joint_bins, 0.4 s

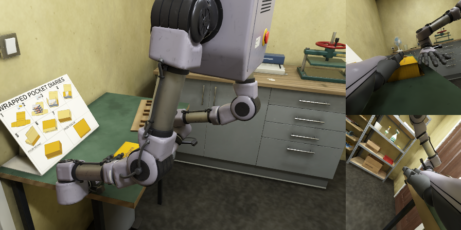R joints -19 -7 91 56 -80 -105, 218 -34 812, 2 41 -91, 3 91 41, 30, tips 56 104 75, 30 143 97, 5 154 101, -20 145 97, -44 120 88. L joints 1 10 71 82 -86 -80, 320 128 848, -26 -59 -77, -39 79 -48, 27, tips 55 -104 74, 30 -143 97, 5 -148 108, -20 -146 95, -44 -123 85. Torso joints 635. Base. Camera -219 744 1518, 41 -80 -44, -88 -47 3

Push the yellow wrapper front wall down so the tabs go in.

132 128 124 128 128 128 79 128 128 128 128 128 128 128 128 128 128 128 128 128 130 127 124 128 136 124 138 109 75 128 128 128 128 128 128 128 128 127 128 128 128 128 128 128 128 128 128 128
